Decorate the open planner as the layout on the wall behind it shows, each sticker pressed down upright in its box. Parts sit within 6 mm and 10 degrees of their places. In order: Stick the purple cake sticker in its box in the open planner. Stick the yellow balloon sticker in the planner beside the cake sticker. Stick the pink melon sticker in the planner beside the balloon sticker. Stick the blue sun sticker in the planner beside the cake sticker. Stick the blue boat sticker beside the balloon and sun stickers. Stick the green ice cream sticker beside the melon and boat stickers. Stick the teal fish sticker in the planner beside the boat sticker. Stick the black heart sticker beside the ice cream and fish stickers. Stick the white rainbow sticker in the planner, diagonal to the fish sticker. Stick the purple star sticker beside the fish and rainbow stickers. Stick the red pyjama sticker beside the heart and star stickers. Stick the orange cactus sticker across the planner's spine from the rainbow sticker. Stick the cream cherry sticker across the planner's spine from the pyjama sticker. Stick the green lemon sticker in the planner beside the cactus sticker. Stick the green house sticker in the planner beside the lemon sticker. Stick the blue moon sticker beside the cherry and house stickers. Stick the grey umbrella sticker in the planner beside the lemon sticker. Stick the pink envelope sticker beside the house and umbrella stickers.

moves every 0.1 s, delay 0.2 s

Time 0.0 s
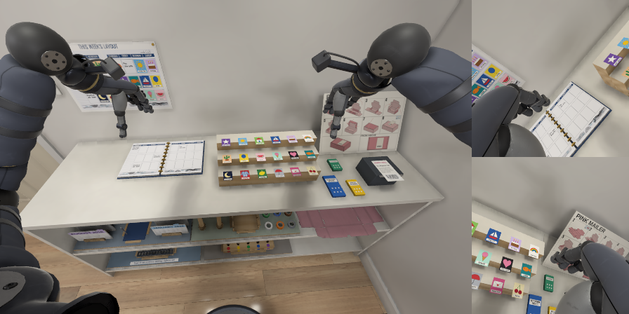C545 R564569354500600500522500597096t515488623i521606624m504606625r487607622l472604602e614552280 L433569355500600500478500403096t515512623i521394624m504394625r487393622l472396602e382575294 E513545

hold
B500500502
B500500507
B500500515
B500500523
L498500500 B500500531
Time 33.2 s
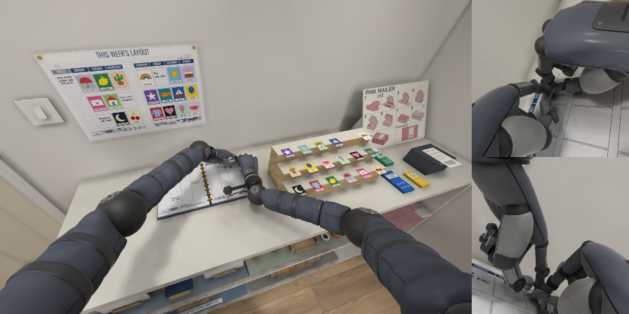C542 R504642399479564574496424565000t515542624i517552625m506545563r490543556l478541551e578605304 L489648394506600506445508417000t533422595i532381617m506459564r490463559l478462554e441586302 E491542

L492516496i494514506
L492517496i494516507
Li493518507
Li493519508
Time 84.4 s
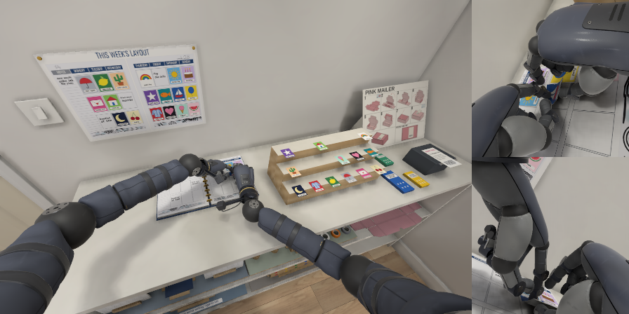C542 R499641383478564574496424565012t515527624i515565626m507543574r490541566l478540559e574624283 L484648377506600507444509417000t533422594i529387620m506459564r490463559l478462554e415587296 E491542

Re479514477 Li495527506e503497503
R500505499 Li495527506
R501504498
R501503497t498483502 Li495527506
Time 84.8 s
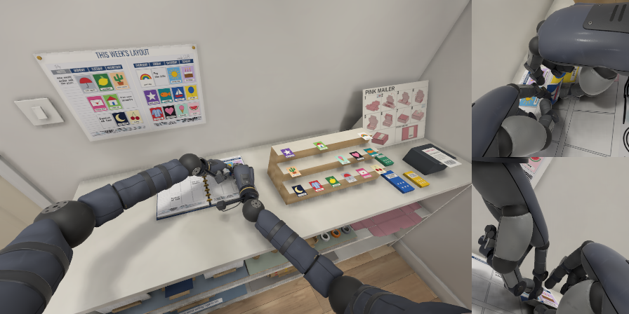C542 R499641383478564574496424564012t515527624i515565626m507543574r490541566l478540559e566630273 L484648377506600507445509417000t533422594i529388620m506459564r490463559l478462554e415586296 E491542

R501502495t497484501 Li495528506
R502502492
R502502490
R503500489t498489501 Li495528506
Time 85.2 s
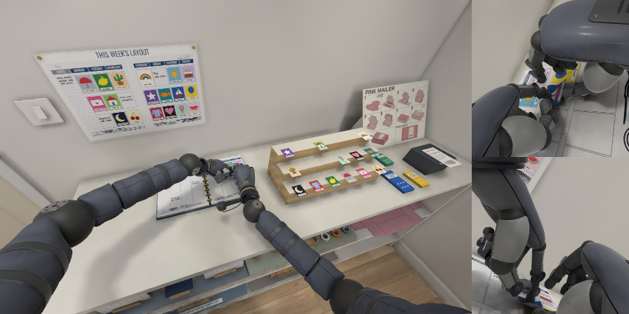C542 R499640382478564574496424564016t515522625i515565626m507543574r490541566l478540559e566631272 L484647377506600507445510417000t533422594i529388621m506459564r490463559l478462554e415586296 E491542

R504497488t498491501 L494513498i495529506
R509490486498499499500t499494501 L499505501
R517481484498499498500t499498500 L504497503
R529472484499499498500t501508499 L504492501i497525503
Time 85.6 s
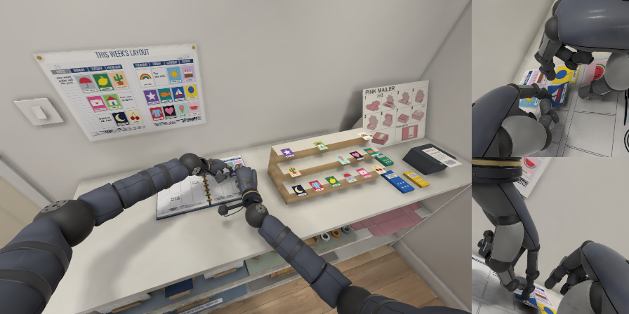C542 R501638376478564573495424565024t513515626i515565626m507543574r490541566l478540559e569631268 L485647377506600507445509417000t533422594i528391622m506459564r490463559l478462554e415586296 E491542

R537468484499498498500t502514499 L504491497i498518501
R543468485498498498500t502513499 L504495492i500508500
R546471487498498498500t501509499e554472497 L503502489i502489499
R549473489e555466494 L498512491i504481498
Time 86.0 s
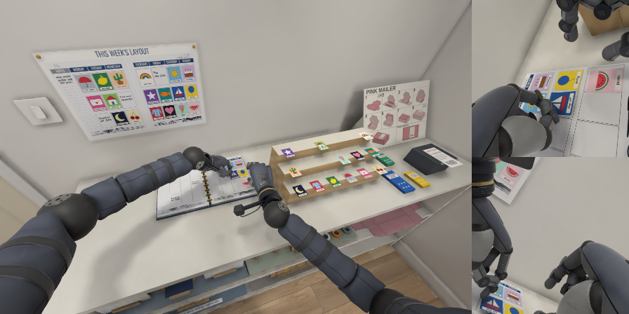C542 R515626368479566572492426566016t514523625i515565626m507543574r490541566l478540559e585627266 L487643376503600503445504416000t533423595i524417626m506459564r490463559l478462554e417583297 E491542

R551476492499499499500 L495516494i503482497
R552480494499499498500 L495515496i503486497
R553484497498499498500 L498512499i502490497
R555488501498499498500 L504502501i502490497
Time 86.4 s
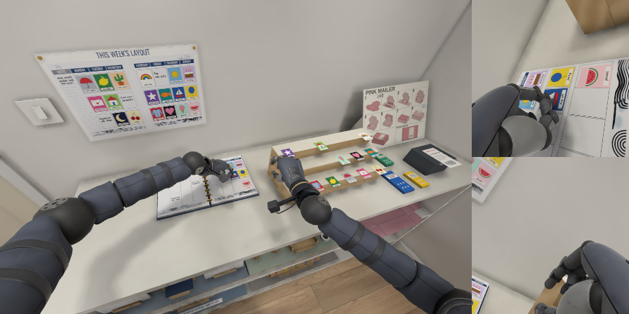C542 R537615364479568570489427568010t515529624i515565626m507543574r490541566l478540559e609614264 L486646374503600505445506417000t533422594i527399624m506459564r490463559l478462554e416585297 E491542

R556490502e537450481 L508493501i501491497
R556492502499499499500e530452480 L508492495
R555493502499498498500e521460479 L504497489i500500499
R554496504499498498500 L497508489i499504501
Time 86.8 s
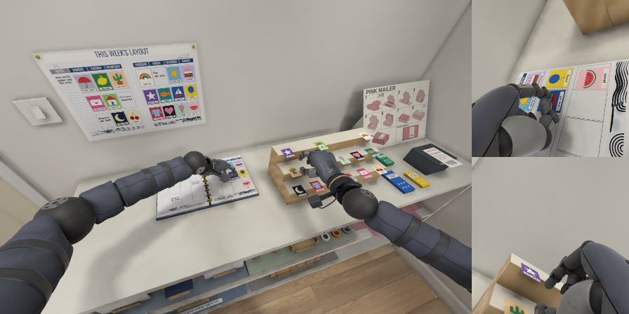C542 R560609363479570568486429569010t515529624i515565626m507543574r490541566l478540559e627593255 L488644373503600503445504416000t533422594i529387620m506459564r490463559l478462554e416584295 E491542

R555500506499499498500 L493514494
R557505508499499498500 L495512498
R556507510499499498500 L498506499i500501501
R552511512498499498500 L503498501
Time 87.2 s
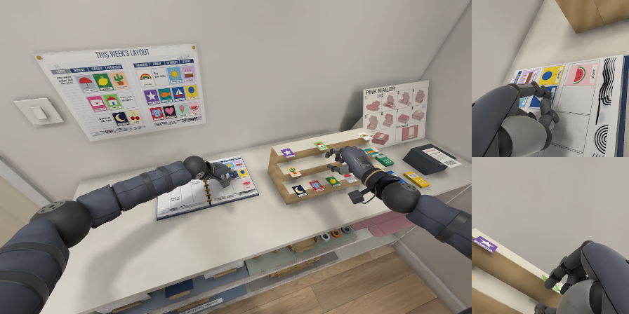C542 R584608365479572566482431570010t515529624i515565626m507543574r490541566l478540559e634580247 L487647370503600504445505417000t533422594i530387619m506459564r490463559l478462554e414586295 E491542

R545513514498499498500 L506491503
R530512512499499498500 L504487503i499505502
R516510508 L500488501
R506505504 L499493499i500501501
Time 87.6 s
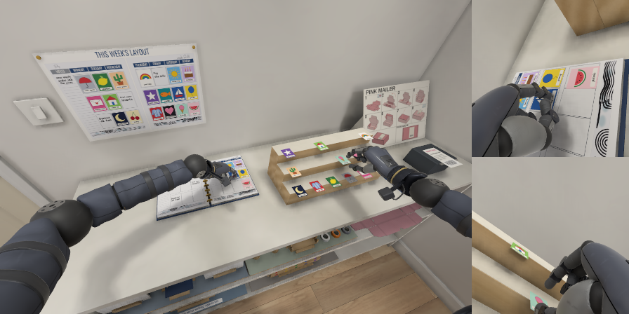C542 R605613370480574564479433571010t515529624i515565626m507543574r490541566l478540559e634578246 L488645370502600503445504416000t533422594i529388621m506459564r490463559l478462554e414585295 E491542

L499498499
hold
hold
R499509505501500500500 L499498499
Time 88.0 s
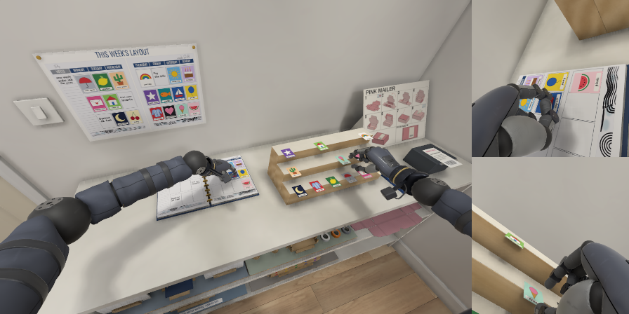C542 R608615372480574564478433571010t515529624i515565626m507543574r490541566l478540559e634579248 L488642370502600503445503416000t533422594i529390622m506459564r490463559l478462554e414584296 E491542

R497517511502500500500 L498495498i500500499
R495516514503500501500 L495493497e493493500
R495510513503500501500t500503500i501495500 L493492495
R496505508t500504500i501494500 L490493491
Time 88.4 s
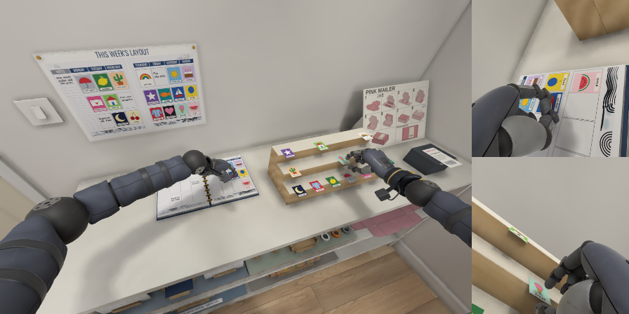C542 R607619375480573565478431569010t515529624i515565626m507543574r490541566l478540559e632584250 L488641369502600503445503416000t533422594i529390622m506459564r490463559l478462554e413584295 E491542

R498502503t500504500i501494500 L489495488
Rt500504500i500494500 L488497488
R500500498t500504500i500499499 L489499490
R501500498t500504500 L492501493
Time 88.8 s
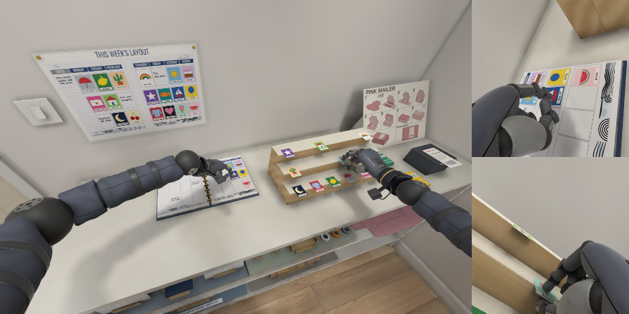C542 R605621378479571567479430568003t515533624i516560626m507543574r490541566l478540559e629589253 L483638365502600503445504416000t533422594i529390621m506459564r490463559l478462554e408582294 E491542

R501499498t500504500i500500499 L494501496
R501499498t500504500 L498501498
R500498497t500504500i500501500 L499500499
R500497498t500504500
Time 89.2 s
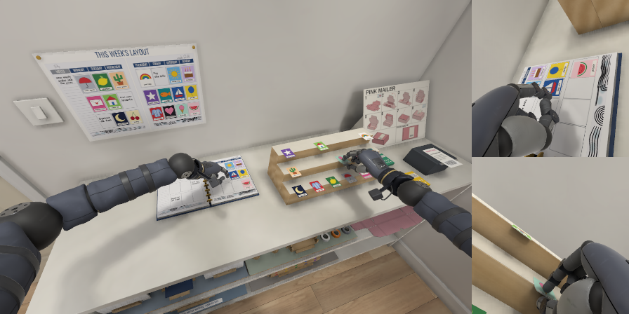C542 R606621377479571567479430568000t515538624i516559625m507543574r490541566l478540559e629589252 L480639363502600503445504416000t533422594i529390621m506459564r490463559l478462554e403582291 E491542

R500497500t500501500i500499500
R500498500t500505498i501494499m500500498r500500499l501500499
Rt499502500i500497501m499500500r500500501l501500500
Ri500497500
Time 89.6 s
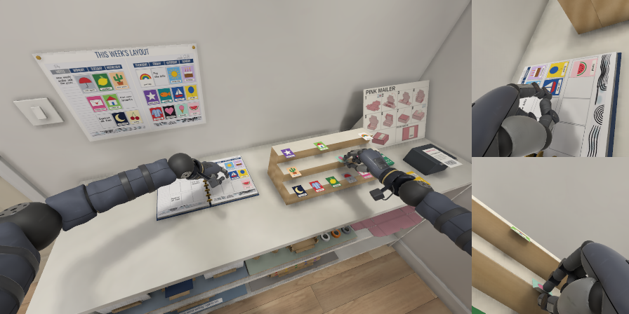C542 R606620377479571567479430568000t516541624i516559625m507543574r490541566l478540559e630588252 L480639363502600503445503416000t533422594i529390621m506459564r490463559l478462554e403582291 E491542

Rt500501499i500499499m500500501
R500499500t501505497i501495497m500500498r500500498l500500499
R500496500t501510496i501492496m500500497r500500497l500500497
R500490499i501491497m500500497
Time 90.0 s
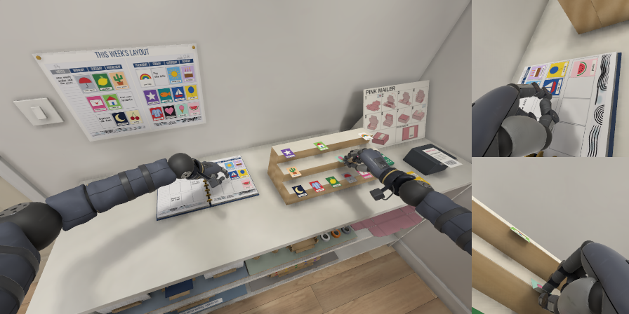C542 R606620377479571567479430568000t515543624i516556625m506543574r490540566l479540559e630588252 L480639363502600503445503416000t533422594i529390621m506459564r490463559l478462554e403582291 E491542

R501482498m500500497r500500497l501500497
R500477496m500500497r500500497
R492477493501501500500m500500497l500500498
R482480490501501501500m500500497r500500497l500500498
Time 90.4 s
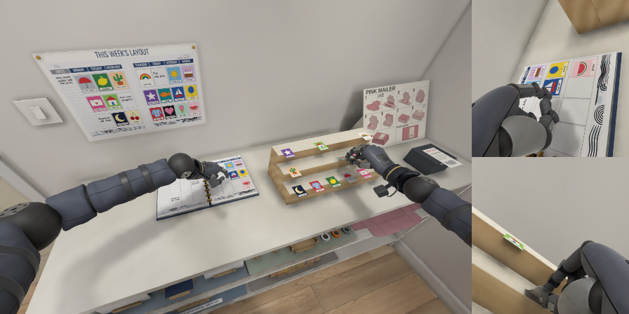C542 R606614376479571567479430568000t515544623i516555625m506544570r490540562l479540556e631584251 L480639363502600503445503416000t533422594i529390621m506459564r490463559l478462554e403582291 E491542

R469483486501501502500m500500497l500500498
R458485483501502502500m500500497r500500497l500501498
R451489483m500500497l500501498
R448493485500501502500e499502504
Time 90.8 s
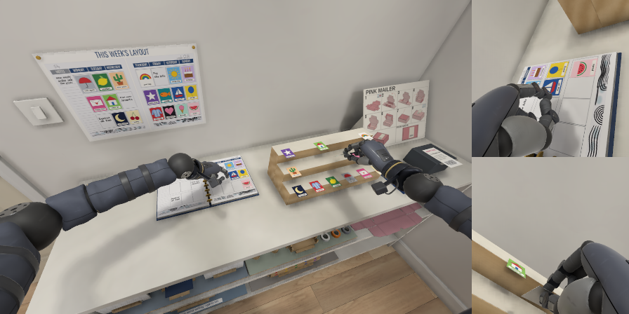C542 R596606371479570568481429567000t515544623i516555625m506544567r491540559l479540553e634579248 L480639363502600503445503416000t533422594i529390621m506459564r490463559l478462554e403582291 E491542

R447497488501501502500m500501498r499501499l500501499e497507510
R447499490501501502500e494514515
R448503492501501502500
R447506494500501501500m500500499r500501499l500501499
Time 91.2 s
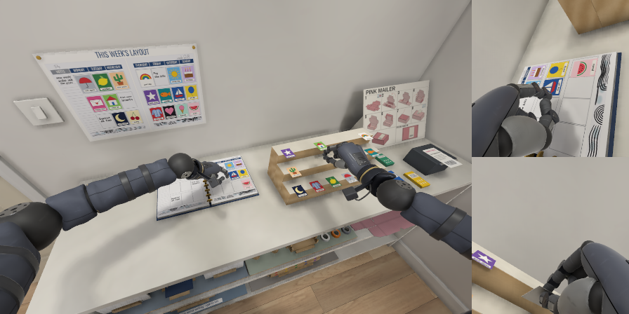C542 R574604365479569569484428567000t515544623i516555625m506545564r490541557l478541552e633581248 L480639363502600503445503416000t533422594i529390621m506459564r490463559l478462554e403582291 E491542

R447509495500501501500 L500500500
R447511497501501502500
R447514499501501502500r500502499e462548518
R448517500e458543517
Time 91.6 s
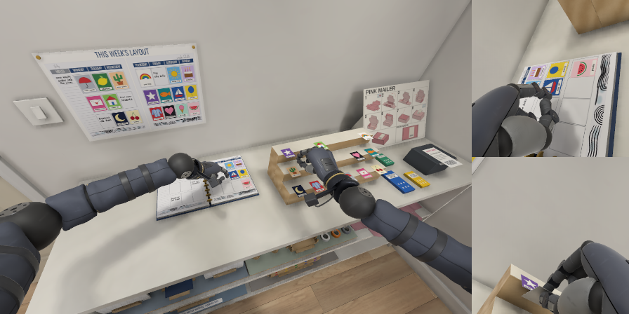C542 R551606363479568570487427567000t515544623i516555625m506545563r490542556l478542551e626594257 L480638363502600503445503416000t533422594i529390621m506459564r490463559l478462554e403582291 E491542

R450520502500501501500e455541513
R451522503501501502500e452538509
R452525505501501502500e451534506
R454528506e451529502
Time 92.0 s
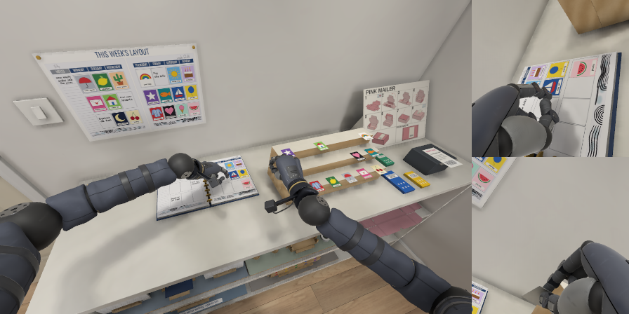C542 R529614363479567571490426567000t515544623i516555625m506545563r490543556l478542551e608614264 L480639363502600503445503416000t533422594i529390621m506459564r490463559l478462554e403582291 E491542

R457531507501502501500e452525499
R461534507501502502500
R470533506
R480529505500501502500
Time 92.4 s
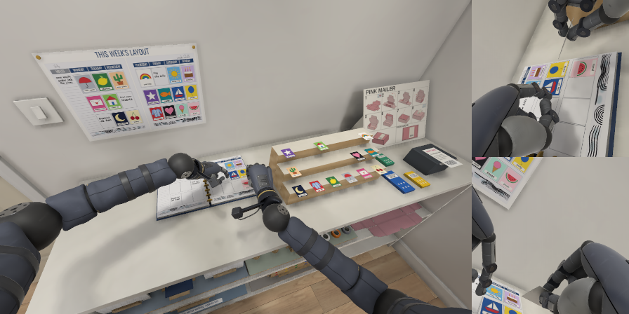C542 R510627366480566573493425566000t515544623i516555625m506545563r490543556l478542551e586627265 L480638363502600503445503416000t533422594i529390621m506459564r490463559l478462554e403582291 E491542

R491522502
R498517500
R502513498
R502511496
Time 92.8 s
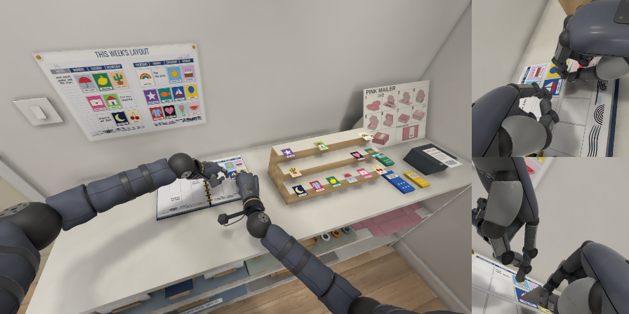C542 R502638368479565573496425566000t515544623i516555625m506545563r490543556l478542551e573632263 L480638363502600503445503416000t533422594i529390621m506459564r490463559l478462554e403582291 E491542

R501509496
R501506497
R501503499
hold
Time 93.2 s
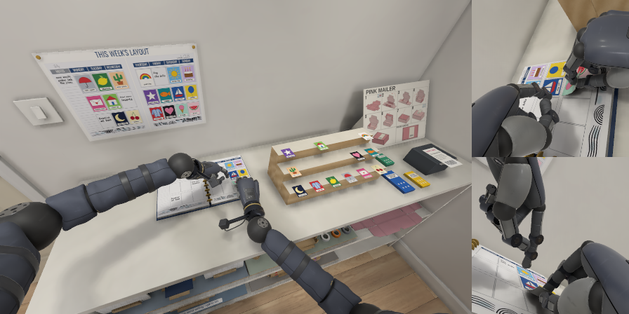C542 R503642367479565573496425566000t515544623i516555625m506545563r490543556l478542551e573633260 L480638363502600503445503416000t533422594i529390621m506459564r490463559l478462554e403582291 E491542

R500501500
hold
L501500500
R499499499500501500500 L506501500
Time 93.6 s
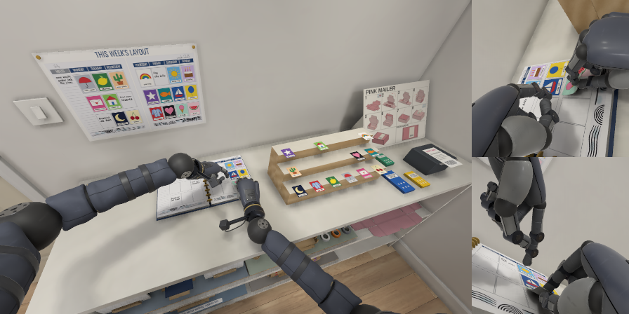C542 R503643366479565573496425566000t515544623i516555625m506545563r490543556l478542551e573633259 L480638363502600503445503416000t533422594i529390621m506459564r490463559l478462554e403582291 E491542

R499499499500503500500 L511504500
R499500499 L516507500
R499500500500502500500e498500501 L519510500
L517511500
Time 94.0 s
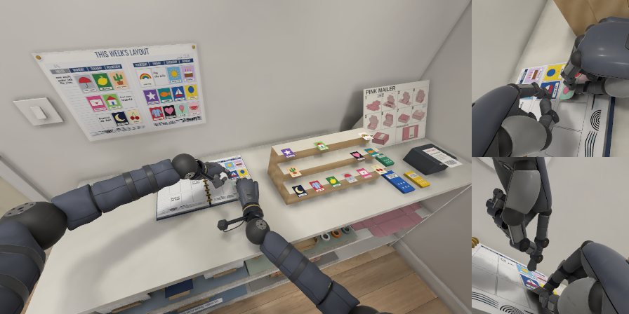C542 R502643366481565573497425566000t515544623i516555625m506545563r490543556l478542551e571633259 L483640363502600503445503416000t533422594i529390621m506459564r490463559l478462554e405582292 E491542

L511512500
L504513498
L497515496
L492516495
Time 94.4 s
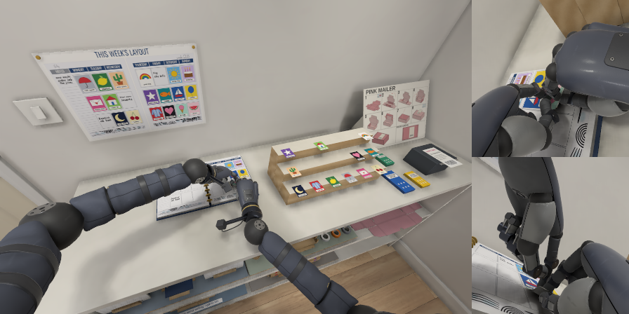C542 R502643366482565574498425566000t515544623i516555625m506545563r490543556l478542551e571633259 L489645363502600503445503417000t533422594i529390621m506459564r490463559l478462554e411585293 E491542

L489518494
L491517495i498505503
Li496510505
hold
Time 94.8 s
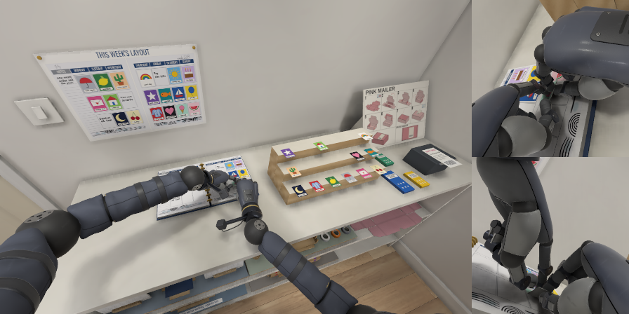C542 R502643367482565574498425566000t515544623i516555625m506545563r490543556l478542551e571633260 L487648362504600505445507417000t533422594i532381617m506459564r490463559l478462554e409589292 E491542

R500500500
Rt501507498i501494498 Li495515507
Rt500502499i500498499 Li495516508
Rt500499500i500501500 Li495518508
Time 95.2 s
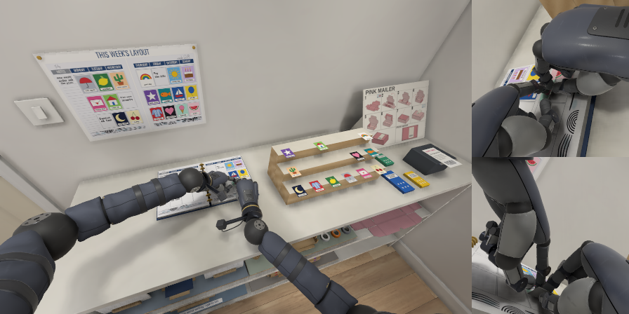C542 R502643367482565574498425566000t515544623i516555625m506545563r490543556l478542551e571633260 L487649361505600506445508417000t533422594i532380616m506459564r490463559l478462554e408589290 E491542

Rt500498500i500502500 Li495517507
Rt500497500i499504500 Li495518507
Rt500496500i499505500 L495512499
Rt500488500i499507501m500498503r500498504l500498503 Li495518507
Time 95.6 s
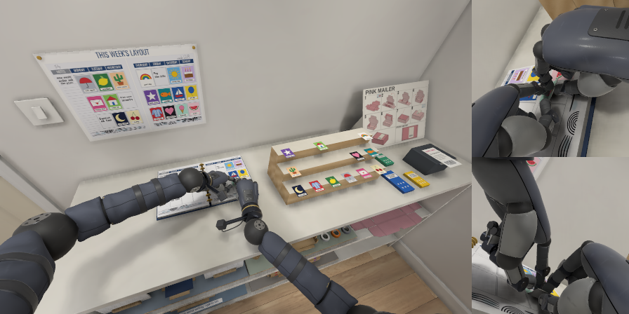C542 R502643367482565574498425566000t515541624i516556625m506545563r490543556l478542551e571633260 L487648361506600507445509417000t533422594i531381618m506459564r490463559l478462554e408589290 E491542

Rt500487500i499505501m500499507l500499503 Li495519507
Rt500487500m500499505r500498507l501498506 Li494520507
Rt500487500i500502500m500500503r500500504l500499503 Li494521507
Rt500487501m500500502r500500504l501498503 Li494523507
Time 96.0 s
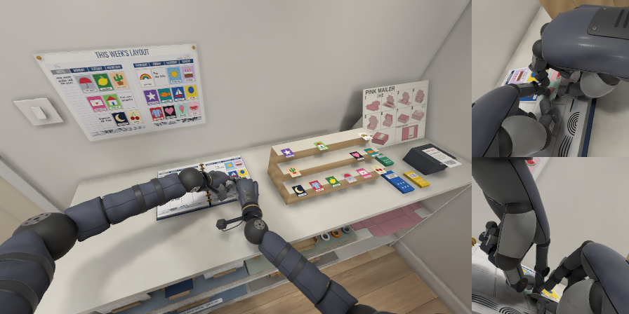C542 R502643367482565574498424565003t515535623i515563625m506543567r490541559l478541553e571633260 L487648361506600507444509417000t533422594i530382618m506459564r490463559l478462554e408589290 E491542

R499501498t500487502i500501500m500500502l501499503 Li494524507
R499500497t499487502i500501500m500500502r500500502 Li494525507
R499500495t499487502m500500502r500500502 Li494526507
R500500493t499488502m500500502l500500501 Li495526507
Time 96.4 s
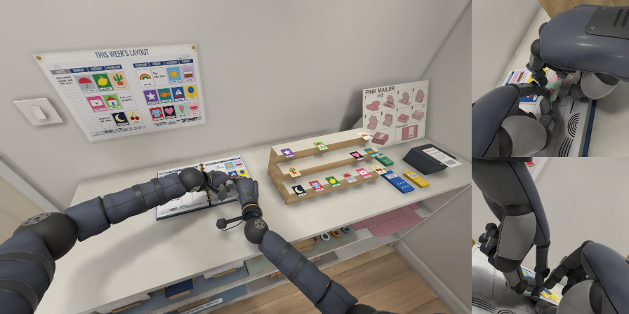C542 R502642367482564574499424565007t516532622i515564625m506543570r490541564l479539557e570633260 L487648361506600507444509417000t533422594i529384618m506459564r490463559l478462554e408589290 E491542

R501499490t499489502m500500502r500499501 Li495527507
R503498488t499490502m500500502 Li495528507
R503498489t499493502
R504496490m500501502 L494512499i495529507
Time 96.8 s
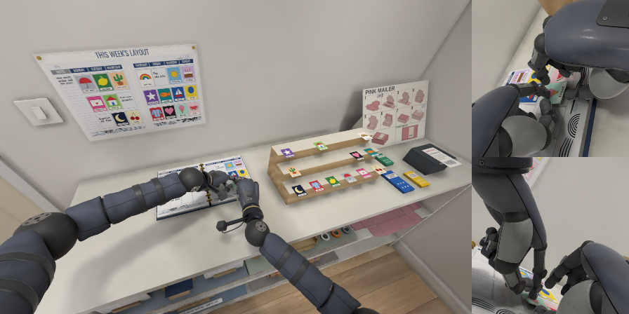C542 R503641364481565574498424565014t515525624i515565625m507543572r490541566l479539559e571633259 L487648362506600507444509417000t533422594i529385619m506459564r490463559l478462554e408589291 E491542

R510491489499499499500t499498501 L499504501i494530507e507493507
R519484488499499498500t500503500 L505496504i494530507e511489511
R533479489499499498500t500508499 L506491502i495529505
R543477491499498499500t501508499e548482496 L504489497i498524502
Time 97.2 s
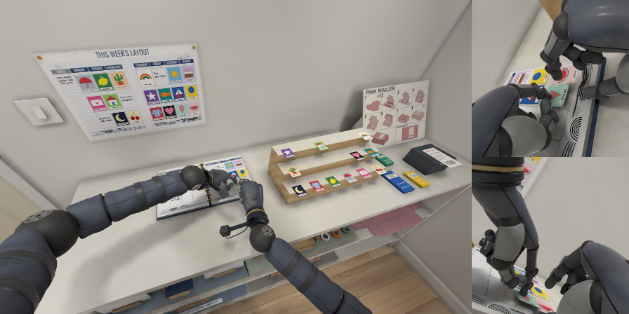C542 R507637358481565573497425566019t514520626i515565625m507544574r490540566l479539559e576633255 L489646362505600506445508417000t533422594i527395623m506459564r490463559l478462554e409588291 E491542

R548477493499498499500e553475497 L503494492i500509501
R549478495499499499500e552470497 L503501490i502489500
R551480498499499499500 L500511491i504477497
R551482500499499498500 L496517494i504478496
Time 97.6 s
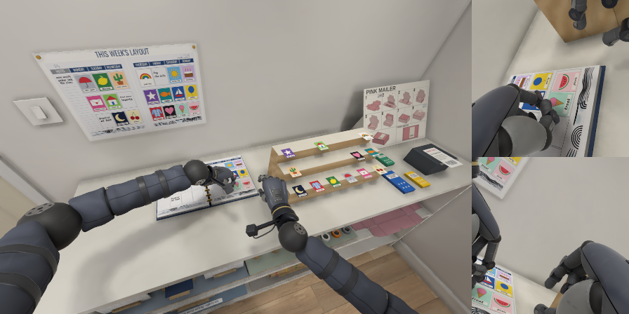C542 R525628354481567572494426567011t515528625i515565625m507544574r490540566l479539559e595626252 L490643360502600503445504416000t533423595i524417626m506459564r490463559l478462554e410585293 E491542

R551484503499499498500 L495515496i504485496
R552486505499499499500e542455492 L497511498i503491497
R553488507499499499500 L503501501i502495498
R553489508499499499500 L507493501i502496498
